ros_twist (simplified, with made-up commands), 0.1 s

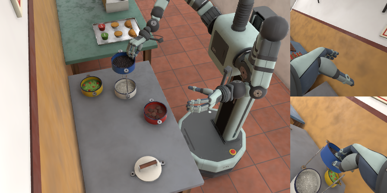R 546 -135 232, 41 34 -85, 78 36 52, 0, tips 12 31 104, 21 44 105, 3 42 103, -10 43 103. L 458 362 440, 90 -44 1, -43 -88 -21, 81, tips 13 10 103, 18 -89 104, 3 -89 105, -11 -90 102. Base. Camera 793 920 1158, -19 -63 -75, -96 28 0

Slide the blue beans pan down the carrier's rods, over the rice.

right_twist: {linear: {x: -0.003, y: 0.000, z: -0.037}, angular: {x: -0.02, y: -0.02, z: -0.07}}
right_gripper: {position: 0.000}
right_thumb: {thumb_x: 0.000, thumb_y: 0.000, thumb_z: 0.000}
right_index: {index_x: 0.000, index_y: 0.000, index_z: 0.000}
right_middle: {middle_x: 0.000, middle_y: 0.000, middle_z: 0.000}
right_ring: {ring_x: 0.000, ring_y: 0.000, ring_z: 0.000}
left_twist: {linear: {x: 0.001, y: -0.004, z: 0.001}, angular: {x: 0.00, y: 0.00, z: 0.00}}
left_gripper: {position: 0.081}
left_thumb: {thumb_x: 0.000, thumb_y: 0.000, thumb_z: 0.000}
left_index: {index_x: 0.000, index_y: 0.000, index_z: 0.000}
left_middle: {middle_x: 0.000, middle_y: 0.000, middle_z: 0.000}
left_ring: {ring_x: 0.000, ring_y: 0.000, ring_z: 0.000}
cmd_vel: {linear: {x: 0.000, y: 0.000}, angular: {z: 0.00}}
